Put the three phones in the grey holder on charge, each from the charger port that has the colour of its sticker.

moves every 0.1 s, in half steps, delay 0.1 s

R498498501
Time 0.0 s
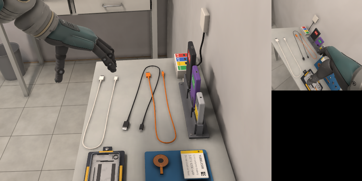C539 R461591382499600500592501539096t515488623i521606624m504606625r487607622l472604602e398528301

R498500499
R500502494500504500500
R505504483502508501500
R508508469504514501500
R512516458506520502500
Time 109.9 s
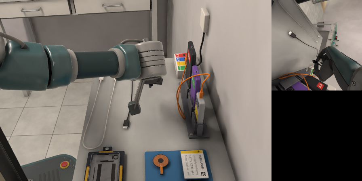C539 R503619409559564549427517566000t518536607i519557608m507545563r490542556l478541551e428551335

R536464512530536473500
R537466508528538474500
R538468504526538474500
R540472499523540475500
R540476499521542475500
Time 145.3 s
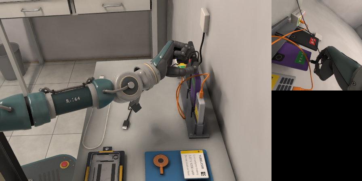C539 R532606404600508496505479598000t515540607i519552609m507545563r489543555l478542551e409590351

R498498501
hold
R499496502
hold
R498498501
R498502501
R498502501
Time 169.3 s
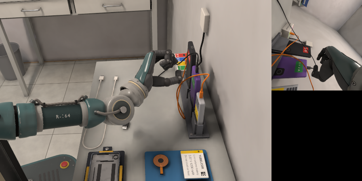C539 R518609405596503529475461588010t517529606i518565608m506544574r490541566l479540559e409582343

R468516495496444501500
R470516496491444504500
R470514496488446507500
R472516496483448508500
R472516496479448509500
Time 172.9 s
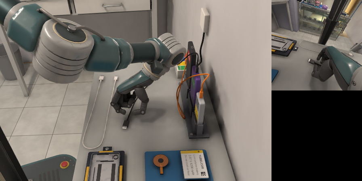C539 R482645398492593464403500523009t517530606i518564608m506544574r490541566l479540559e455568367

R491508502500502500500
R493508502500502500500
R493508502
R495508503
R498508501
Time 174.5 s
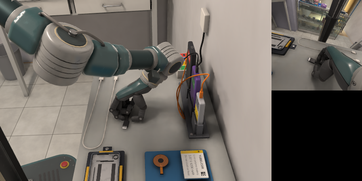C539 R481651399491593464403500525009t517530606i518564608m506544574r490541566l479540559e455571369

hold
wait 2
R498500501i500499500
R496504501499502502500t500505500i500495500
R496506501
Ri501495500
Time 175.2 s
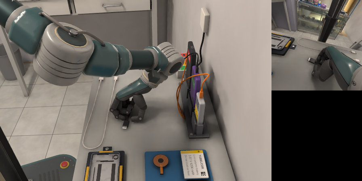C539 R481651399490593464403500526005t518533606i518561608m506544574r490541566l479540559e455571369

Ri500495500
Ri500495500
Rt499501500i500495500
Rt499502500i500495500
Rt499503500i500496500
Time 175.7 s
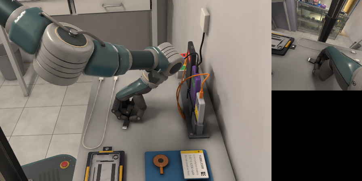C539 R481651399490593464403500526000t518535606i519554607m506544574r490541566l479540559e455571369

Ri500497500
Rt499503500
Rt500501499
Rt500503498i501496498m500500498r500500498l500500499
Rt500503499m500500497r500500497l500500498
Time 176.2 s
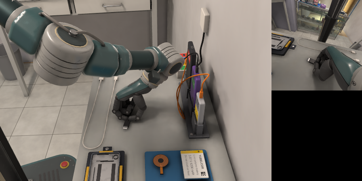C539 R481651399490593464403499526000t518537605i519552607m506544574r490541566l479540559e455571369

R498502501m500500497
R498500501t500503499m500500497r500500497l500500498
hold
R496500501t500505498i501495498m500500497r500501497l501501498
hold
Rt500506497i501493496m500500498r500501498l500501498
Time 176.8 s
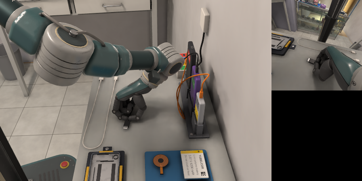C539 R481651399490593464403500526000t518537606i520552608m506544569r490541561l479540555e455571369

Rt500507497m500500498r500501498
Rt500508496i501492495r500501498
R498498501t500509496m500500498l501500499
R498482506506500500500t501509495i502491494m500500499
R501466511515502498500t501510495i502490494
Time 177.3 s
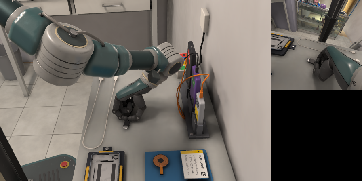C539 R481651399490593464403499526000t518537606i519552608m506544566r490542559l478541553e454571368

R503460513528502495500t501511494r500500499l500500499
R504466516543502493500i502489493m500501499r500500498
R507470519550504491500t501510495i502490494m500501498r500501498l500501498
R510474524551504489500t501511494i502489493
R511474528551506487500t501508496i501492495m500500498r500501499
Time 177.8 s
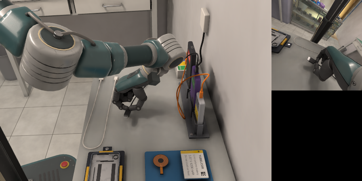C539 R483642404495600498404496527000t518538606i519551608m506545564r490543557l478541552e449566357

R511476528551508487500
R513476528552510485500t501509495i501491494
R516478531550512483500t501511494i500490493
R516480531548516482500t501509496i500492495
R518480534547518482500i500492495
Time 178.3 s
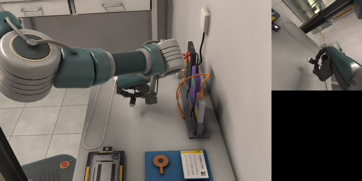C539 R488636414510590543406495533000t517538606i521551608m506545563r490543556l478542551e441565349

R520478534545520479500t502509495i502491494
R521480535543522479500i502492494
R523480535541526478500t502510494i502490493
R525480538539528478500t501509495i502491494r499500499
R528480541537532479500t501510494i502490493
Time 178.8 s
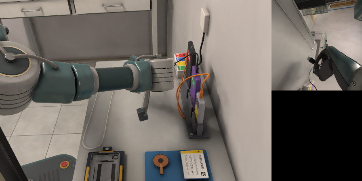C539 R495629424537562569414495551000t517538606i519551608m506545563r490543556l478542551e433568345

R530482541534536480500t502512493i502489492
R532482542531540479500t502514492i502487491
R534482543526542480500t502515491i503486490
R538482544521544483500t502517489i503484488
R539484546516548486500t503518489
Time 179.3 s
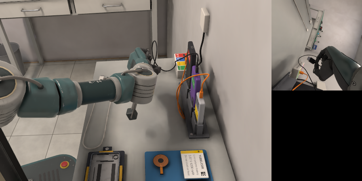C539 R506624435570533563435491576000t517538606i519551608m506545563r489543556l478542551e425579347

R543486547511552489500
R547486546506552493500
R549488547501552498500
R552490545495552503500
R550492543492548508500
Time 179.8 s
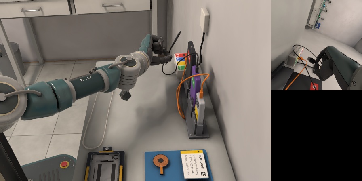C539 R520621445593526525477490597000t517538607i519551609m506545563r489543556l478542551e424589357

R550492537489540511500
R545496525491526510500
R538500514494512507500
R519500507t502516490i503485489
Rt502511493i502489492m500501499
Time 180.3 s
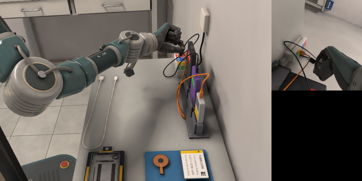C539 R533620450594534499502497600000t517538607i519551609m506545563r489543556l478542551e439584363

Rt502508495i502491494
hold
hold
Rm500499501
hold
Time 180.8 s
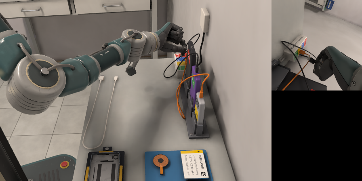C539 R533620450594534499502496600000t517538607i519551608m506545562r489543556l478542551e439584363

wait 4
R498500501
hold
hold
hold
R498512501499502496500
R499526502498504491500
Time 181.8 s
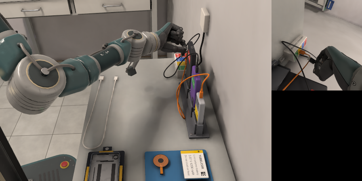C539 R533621450594533499502496600000t517538607i519551608m506545563r489543556l478542551e438586364

R501534502499506487500t501510495i502490494
R506530502498506483500t501509495i502491494
R508524500498506483500t501510494i502490493
R507520498498506485500t502509495i502491494
R507516498499506489500
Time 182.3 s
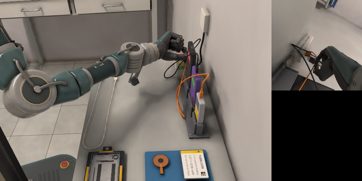C539 R535628450598521494507497600000t517538607i519551609m506545563r489543556l478542551e425602377

R507514498498504493500
R504506499499502496500
hold
hold
hold
